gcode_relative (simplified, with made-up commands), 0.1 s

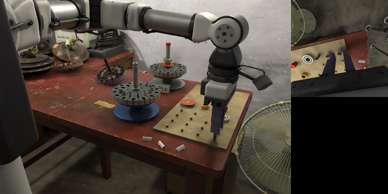R 539 -334 54, 1 0 -100, -97 22 0, 22. Base. Camera 9 -319 354, 87 28 -41, 30 -95 -1

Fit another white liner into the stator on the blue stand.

G91 G1 X0.5 Y0.6 Z-6.1
